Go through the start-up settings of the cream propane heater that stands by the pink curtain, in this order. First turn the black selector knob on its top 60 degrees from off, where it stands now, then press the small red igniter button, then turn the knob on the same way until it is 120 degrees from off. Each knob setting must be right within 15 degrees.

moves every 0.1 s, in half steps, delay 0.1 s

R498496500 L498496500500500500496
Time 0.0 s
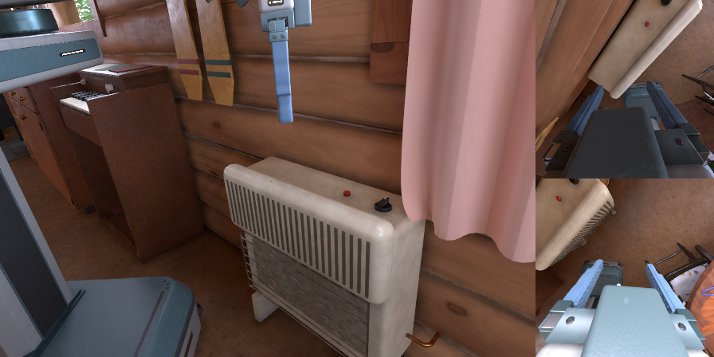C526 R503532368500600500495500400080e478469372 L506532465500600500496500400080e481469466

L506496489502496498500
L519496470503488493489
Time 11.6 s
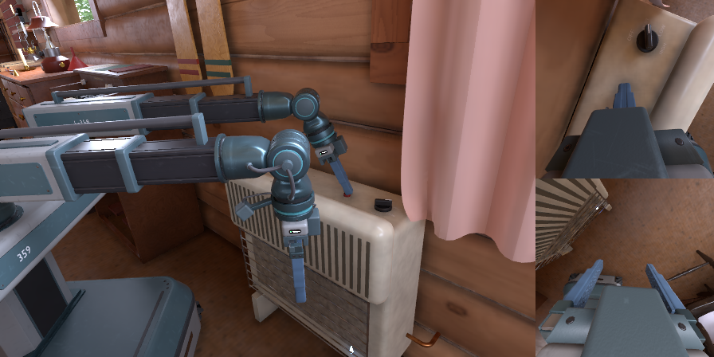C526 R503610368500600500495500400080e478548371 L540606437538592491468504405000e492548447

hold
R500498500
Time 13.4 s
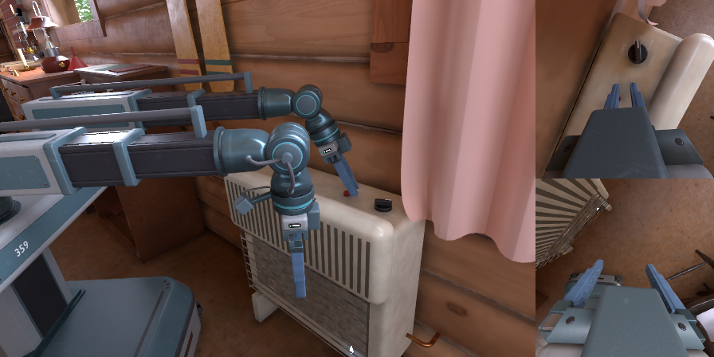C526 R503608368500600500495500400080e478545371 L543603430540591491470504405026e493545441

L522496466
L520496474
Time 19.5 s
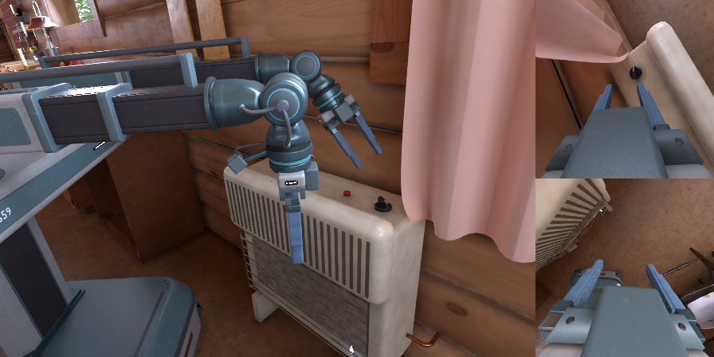C526 R503587368500600500495500400080e478523371 L549577425550584479414543472043e493523444

hold
hold
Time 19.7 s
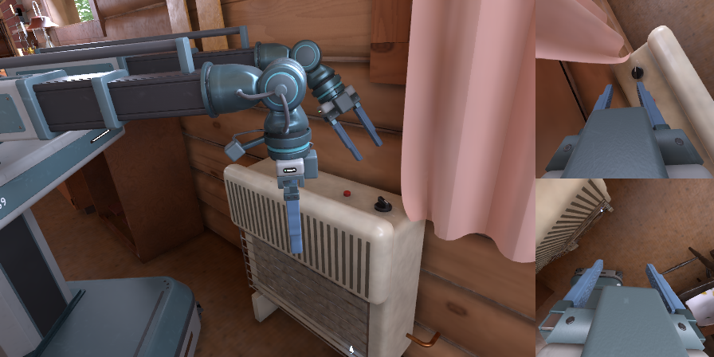C526 R503584368500600500495500400080e478521371 L549574425549585479414543472043e494521443

hold
L498496500
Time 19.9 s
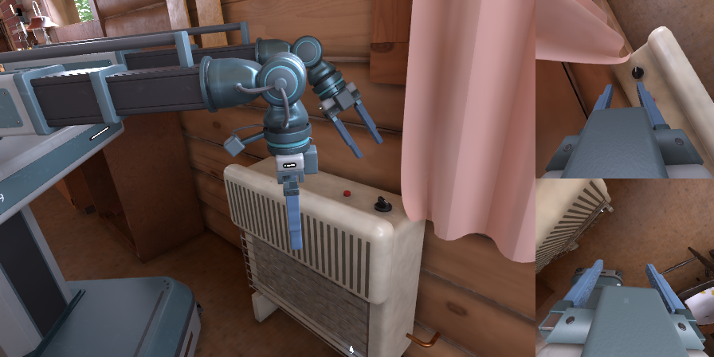C526 R503583368500600500495500400080e478520371 L549574425548585479414542472043e494520443

hold
hold
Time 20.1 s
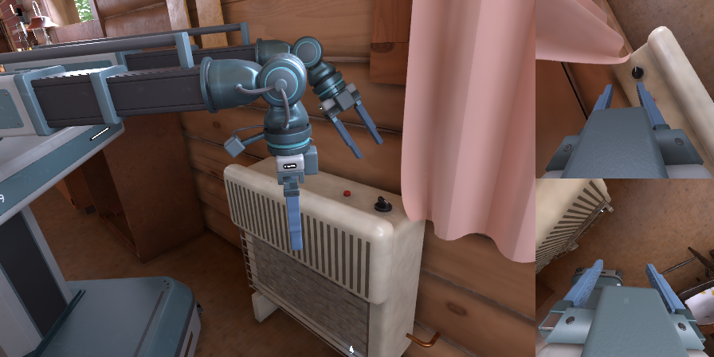C526 R503583368500600500495500400080e478520371 L549574425548585479414542472043e494520443

hold
hold
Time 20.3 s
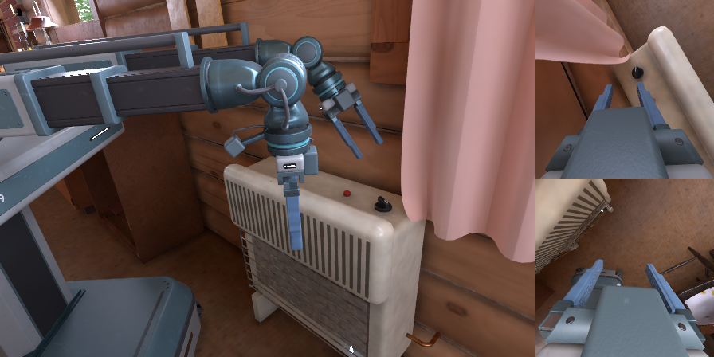C526 R503583368500600500495500400080e478520371 L549574425548585479414542472043e494520443

hold
hold
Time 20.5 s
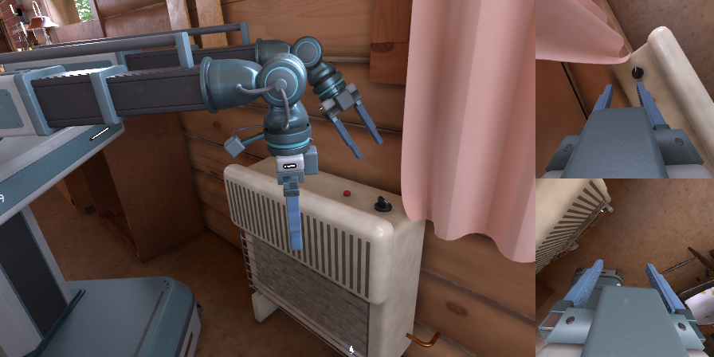C526 R503583368500600500495500400080e478520371 L549574425548585479414542472043e494520443

hold
hold
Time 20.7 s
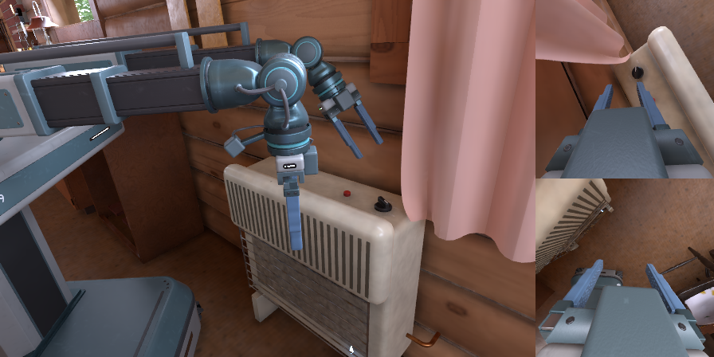C526 R503583368500600500495500400080e478520371 L549574425548585479414542472043e494520443

hold
hold
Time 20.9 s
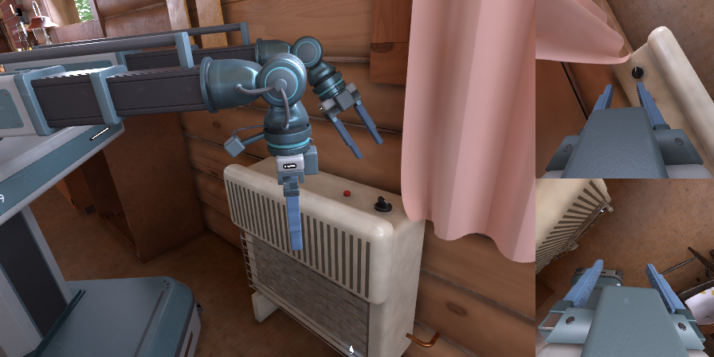C526 R503583368500600500495500400080e478520371 L549574425548585479414542472043e494520443

hold
hold
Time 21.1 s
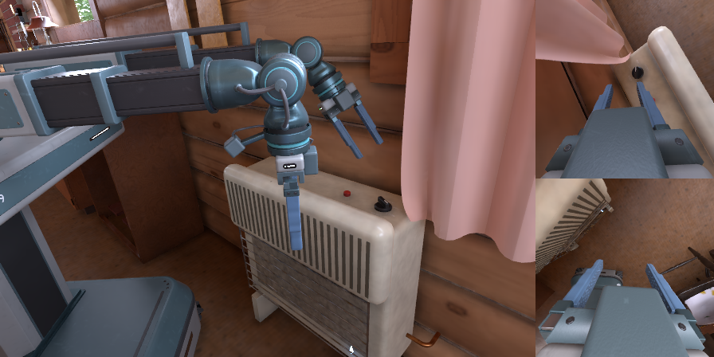C526 R503583368500600500495500400080e478520371 L549574425548585479414542472043e494520443

hold
hold
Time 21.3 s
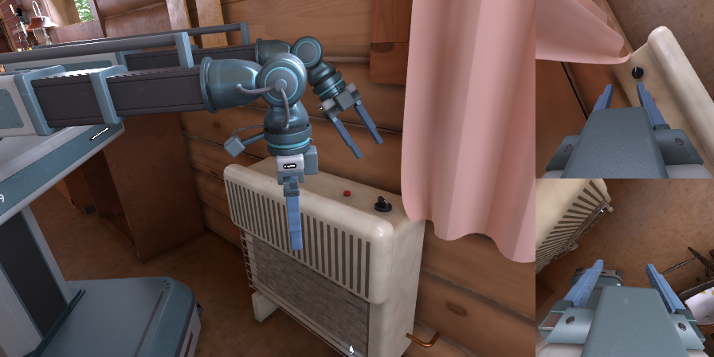C526 R503583368500600500495500400080e478520371 L549574425548585479414542472043e494520443

done
